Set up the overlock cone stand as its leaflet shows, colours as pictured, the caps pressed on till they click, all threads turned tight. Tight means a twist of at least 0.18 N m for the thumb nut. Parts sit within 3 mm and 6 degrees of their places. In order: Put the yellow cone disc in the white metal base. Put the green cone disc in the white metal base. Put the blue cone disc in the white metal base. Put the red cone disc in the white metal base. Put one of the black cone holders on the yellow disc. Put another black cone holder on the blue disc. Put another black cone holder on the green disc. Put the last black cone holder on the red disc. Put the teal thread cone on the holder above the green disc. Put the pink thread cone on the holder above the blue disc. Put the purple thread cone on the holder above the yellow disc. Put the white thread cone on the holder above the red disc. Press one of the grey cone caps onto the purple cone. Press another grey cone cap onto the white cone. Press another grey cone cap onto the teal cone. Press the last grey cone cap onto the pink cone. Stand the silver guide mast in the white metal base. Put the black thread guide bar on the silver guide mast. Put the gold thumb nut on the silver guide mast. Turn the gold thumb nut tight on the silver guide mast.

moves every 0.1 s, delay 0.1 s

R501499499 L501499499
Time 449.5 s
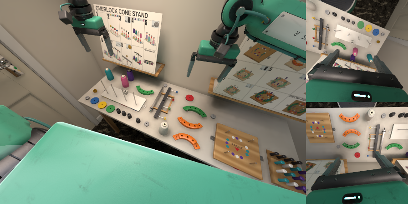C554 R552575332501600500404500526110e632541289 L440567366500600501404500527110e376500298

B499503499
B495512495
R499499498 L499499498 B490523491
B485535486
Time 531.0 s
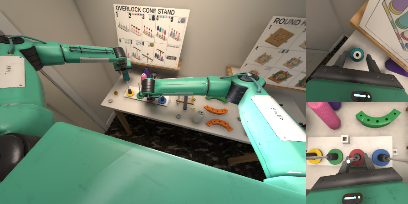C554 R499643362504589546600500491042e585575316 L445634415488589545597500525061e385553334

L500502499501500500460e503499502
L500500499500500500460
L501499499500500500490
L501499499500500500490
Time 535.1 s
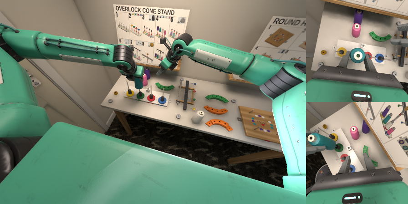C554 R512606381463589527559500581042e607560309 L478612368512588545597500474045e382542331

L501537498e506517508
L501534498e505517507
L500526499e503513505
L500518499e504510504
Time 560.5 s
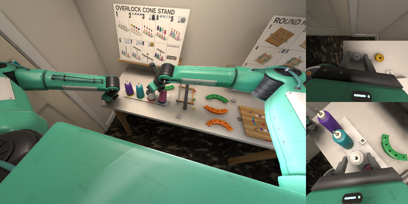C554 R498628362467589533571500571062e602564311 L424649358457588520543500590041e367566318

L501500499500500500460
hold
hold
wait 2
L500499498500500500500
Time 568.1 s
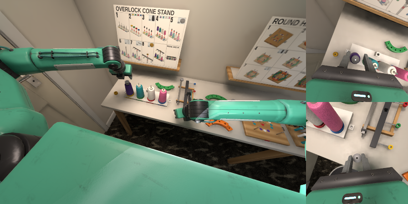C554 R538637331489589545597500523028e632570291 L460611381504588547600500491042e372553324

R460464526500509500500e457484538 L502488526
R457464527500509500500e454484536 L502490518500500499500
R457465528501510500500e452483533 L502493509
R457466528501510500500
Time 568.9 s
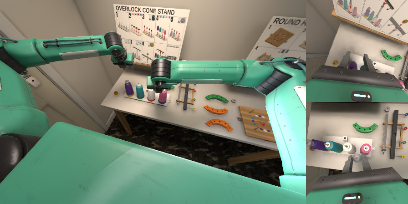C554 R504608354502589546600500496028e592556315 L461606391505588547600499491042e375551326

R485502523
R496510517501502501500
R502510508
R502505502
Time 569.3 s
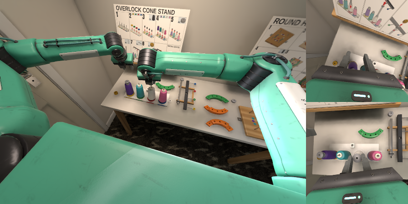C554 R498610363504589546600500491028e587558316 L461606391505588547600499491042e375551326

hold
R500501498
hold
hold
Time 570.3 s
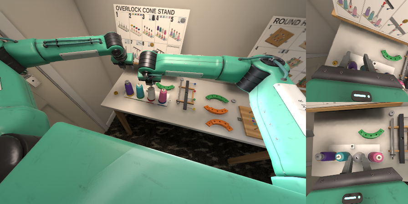C554 R498611363504588547600500491028e587559316 L461606391505588547600499491042e375551326

R501499498
hold
R501500499
R501502499
R501504499
R500505498
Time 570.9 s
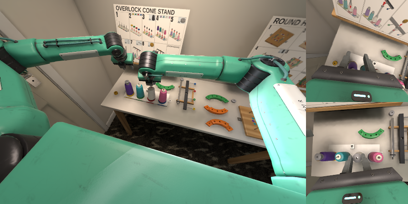C554 R499612363504588547600500491028e587559316 L461606391505588547600499491042e375551326

R500505498
R500505498
R501505499
R501505499
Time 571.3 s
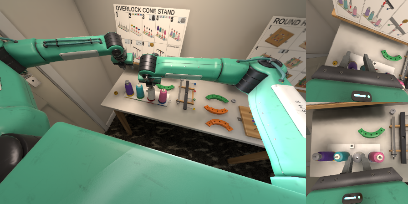C554 R498614363504588547600500491028e587560316 L461606391505588547600499491042e375551326

R501505499
R500505498
R500505498
R501505499
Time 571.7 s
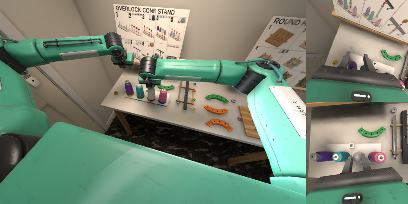C554 R498617363504588547600500491028e587562316 L461606391505588547600499491042e375551326

R501505499
R501505498
R501507498
R501510498
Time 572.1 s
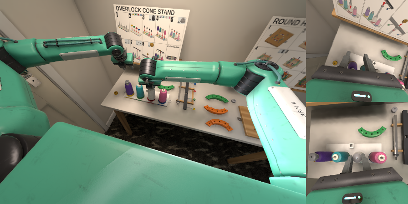C554 R498618363504588548600501491028e587563317 L461606391505588547600499491042e375551326

R501499499499500500500
hold
hold
hold
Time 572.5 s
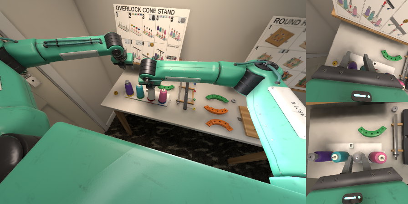C554 R498618363504588547600501491028e587563316 L461606391505588547600499491042e375551326

hold
hold
R500498498500500499514
R500497498
R501490498
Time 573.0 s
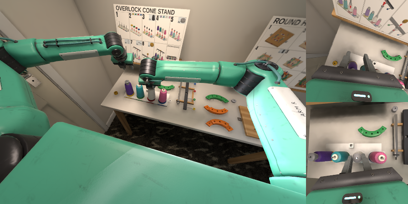C554 R498618363504588546600500491042e586562316 L461606391505588547600499491042e375551326

R503482499
R511474499500502500500
R522472498500504500500
R540485498500507500500
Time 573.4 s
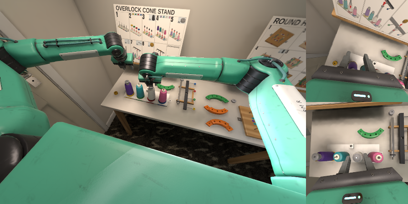C554 R501610363505588546599500489042e590558315 L461606391505588547600499491042e375551326

R555500498500509500500 L502499499
R563511498500511500500 L510500498
R564512497500511500500 L519501498500499500500
R563512497500511500500e542505478 L531502497500498500500
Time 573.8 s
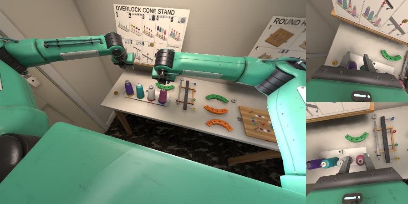C554 R523610362511588545597500476042e608559308 L463607391505588547600499491042e377551328

R564512497500511500500e542503476 L541504497500498500500
R564513497499511499500 L553506496500498501500
R563513497499511500500 L560507496500497501500
R563512497500511500500 L564507496500497500500e561498531
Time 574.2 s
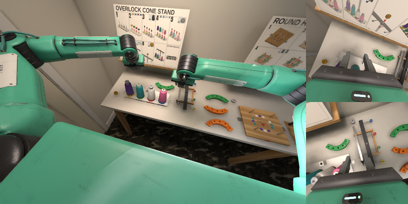C554 R550616361519589543592499461042e626561297 L482609390503589546600500494042e395551340

R563512497500511500500 L565507496501497500500
R563511497500511499500 L565507495501497500500
R563512497500511499500e528505469 L565507495500497500500
R562512498500510500500e525504469 L564507496500497499500
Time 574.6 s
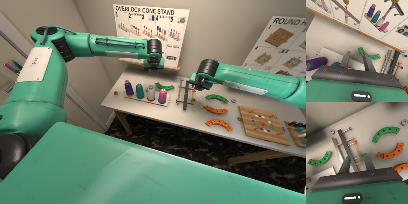C554 R576621361525589539585499447042e639564283 L509613389500588547600500499042e421551350

R562511498500510500500e522502471 L564507496501497499500
R562511497500511499500 L564507496501497500500
R562512497500511499500 L563509497500497500500e567510499
R562510498501511500500 L560511504500497499500
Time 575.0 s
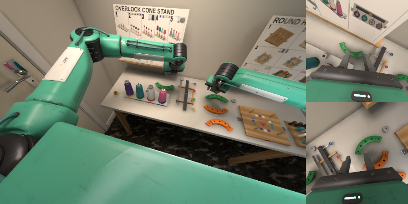C554 R602626360531589534576499435042e647564271 L536615388498588547600500504042e449553352

R562512497501511500500 L554520510500498499500
R561512497500511500500 L542529521501498499500
R559511498500510499500e507503485 L529534529
R552510498500509499500e505501489 L516535533
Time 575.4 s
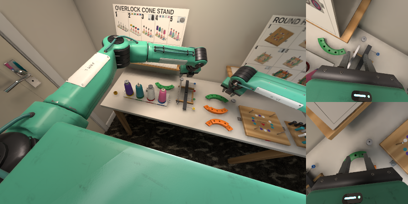C554 R628632359535589530564500424042e652566261 L556626394496589546600500508042e470562348

R543509498500508499500e503501493 L509531531
R528511498500505500500 L504525525
R513513499 L502517517
R503509499500501499500 L499508510
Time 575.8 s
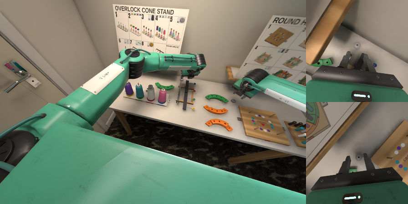C554 R644637359538589526557500418042e653568259 L561638406497589546600500508042e479571344

L498502504
hold
L498499499500500500500
hold
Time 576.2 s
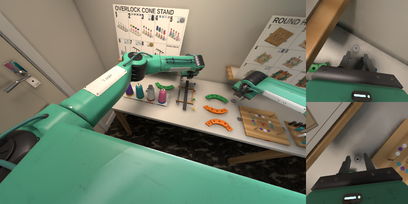C554 R645639359539588526556499417042e653568259 L561640408497588547600499508042e480571344

hold
hold
hold
R497498500 L497498500
hold
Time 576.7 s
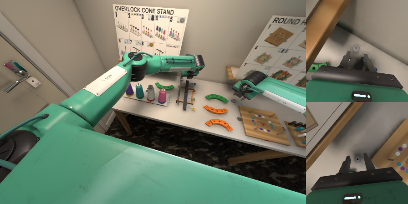C554 R645639359539588526556499417042e653568259 L561640408497588547600499508042e480571344

hold
hold
R499499499 L497504503
L496509507
L496513511
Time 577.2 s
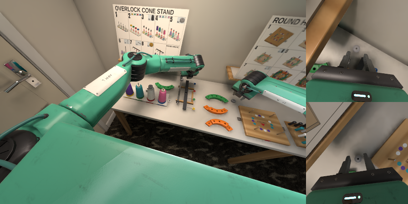C554 R644639359539588526556499417042e653568259 L560641409497588547600500508042e480573344

L497513512
L498513511
L498512509
L498510505
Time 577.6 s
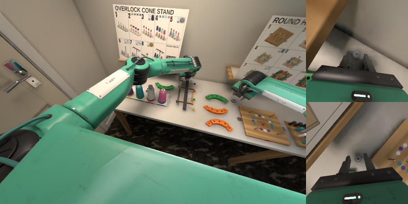C554 R644639359539588526556499417042e653568259 L560647414497589546600500508042e484577341

L498507502500500500460
L498503500500500500460
L498500499501500500472
hold
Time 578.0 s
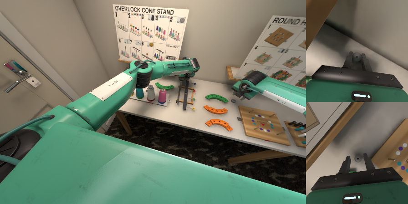C554 R644639359539588526556499417042e653568259 L560649415497589546600500508027e485578340

hold
hold
L499493495
L499485491
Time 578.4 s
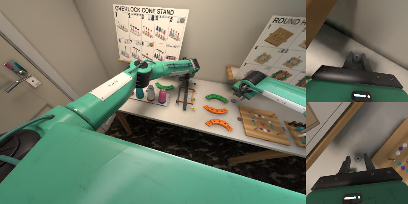C554 R644639359539588526556499417042e653568259 L560649415496588547600500508027e484578341

L499476485e489484507
L499472478e485480508
L495467470e481476511
L490463464499501500500
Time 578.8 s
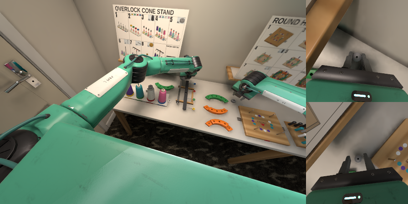C554 R644639359539588526556499417042e653568259 L560640408497588547600499508027e477570345

L481460461499502500500
L472462461499503500500
L462465463499505500500
L454470466499508501500
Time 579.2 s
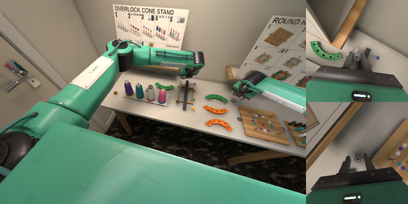C554 R644639359539588526556499417042e653568259 L551624392499588548600499504027e458558351

L446477472499509501500
L441482476499510500500e434484501
L438486481499511500500
L436489483499512501500
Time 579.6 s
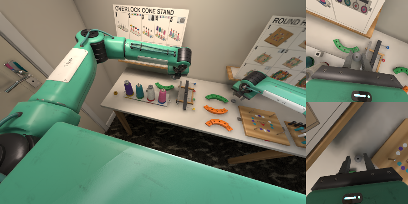C554 R644639359539588526556499417042e653568259 L529615381506588547599499490027e431551351

L434492484499512501500
L434492484499512500500
L435492485499512500500
L437492485499512500500
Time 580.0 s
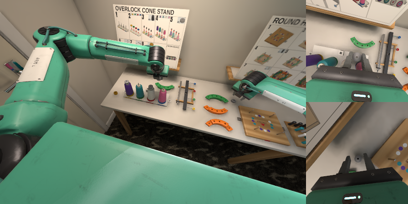C554 R645639359539588526556499417042e653568259 L503612374513588545596499473027e400551343

L444493486499511500500e438498465
L453494489500509500500
L469499493500506500500
L482505495500504500500
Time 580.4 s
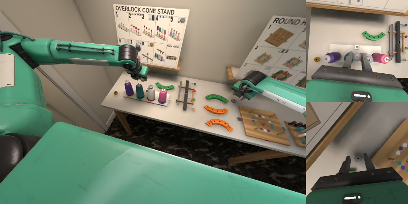C554 R645639359539588526556499417042e654568260 L482609370520588543591499459027e379551330

L492506498
L497504499
hold
L500501499
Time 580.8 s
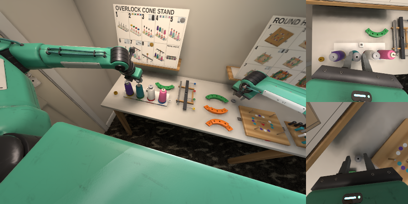C554 R645639359539588526556499417042e653568260 L479611369521588542590499457027e377552328

hold
hold
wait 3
L501499499
hold
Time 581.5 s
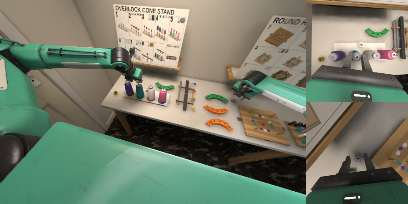C554 R645639359539588526556499417042e654568260 L479612369521588542590499457027e377552328

hold
hold
L499500499
L498502499
L498504499
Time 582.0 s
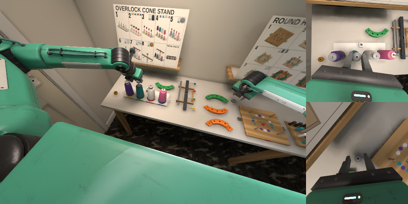C554 R645639359539588526556499417042e653568260 L479612369521588542590499457027e377552328

L498505499
L499505500
L500505499
L500505499
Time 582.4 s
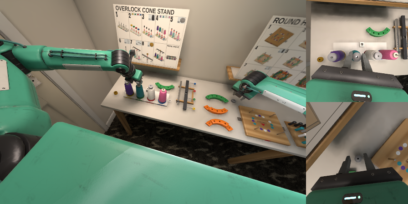C554 R645639359539588526556499417042e654568260 L479614369521588542590499457027e377553328

L500506499
L500508499
L500510499
L500506499
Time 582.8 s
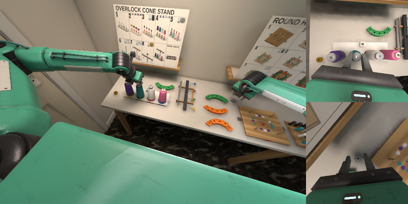C554 R645639359539588525556499417042e654568259 L479617369521588542590499457027e377554329

L500505498500500500500
L500505499
L500506499
L500508499
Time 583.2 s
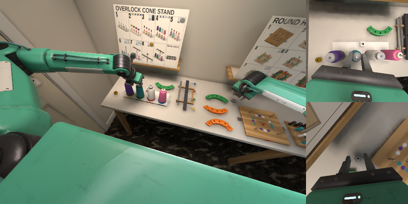C554 R645639359539588526556499417042e654568260 L478618370520588543590500457027e377555329

L500499500500500500500
L500499499
hold
hold
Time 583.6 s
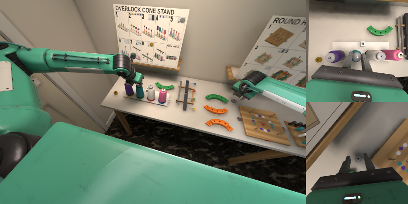C554 R645639359539588525557499418042e653568260 L478618369520588542590500457027e377555329

hold
hold
R498506498 L501499499499500500514
R497514497
R497520497
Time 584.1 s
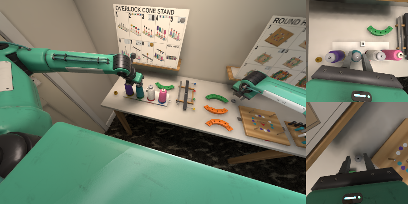C554 R644640359539588525556499417042e653570260 L479618369520589542590500457041e378555329

R498520499
R499515499
R500508499500500500460
R499503499500500500460
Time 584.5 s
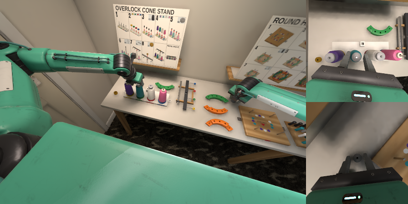C554 R644648358539588525556499417042e653572260 L479618369520589542590500457041e377555329

R499500499500500500461
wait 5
R500500499
hold
hold
R500491499 L500491499
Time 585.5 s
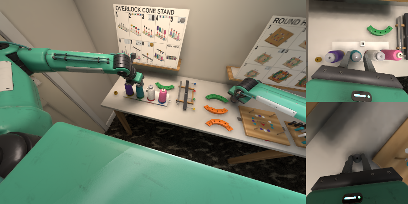C554 R644648359539588525556499417028e653573261 L479618369520589542590500457041e378555329

R498481498 L499483500501499499500
R488470496501498500500 L492476506502494499500
R476466494500496500500e502485499 L486475512502489499500
R458470495500493500500 L485479514502488499500
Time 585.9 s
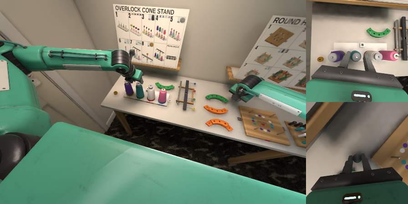C554 R641640357539588527558499419028e654568259 L477611371518588544593499463041e376552327

R443478499500489500500 L489485512502490500500
R435483500500487500500 L493492507501494500500
R435484500500487500500e489495523
R434484500500487500500e486495527
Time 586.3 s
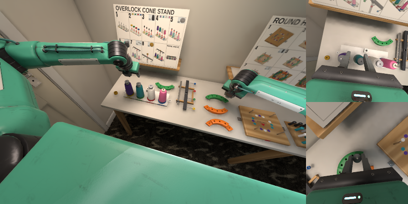C554 R617631357534588532570499429028e651566265 L473606375514587547596499474041e375551327

R434484500499487500500e484496529
R434484500499487501500e481497531
R435484501500487501500e480495531
R436484500500487500500e476495533
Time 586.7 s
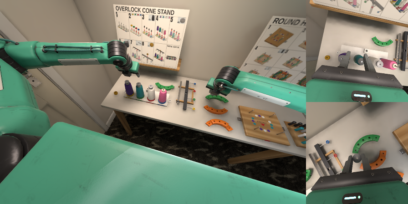C554 R590625357527589538582499443028e643564278 L473606375514587548596499474041e375552327

R435484500500487500500e473495534
R434483500500487500500e471494534
R435485500500487501500e467494534
R435484500500487501500
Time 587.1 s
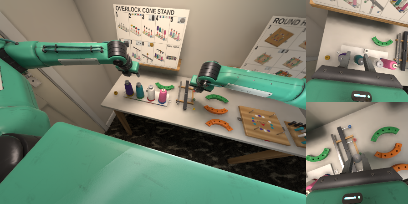C554 R563618358520588542591498460028e631561292 L473606375514587547596499474041e375551327

R436483500500487500500
R436484500500486500500
R437485500501487501500
R444486500501489501500e462493523
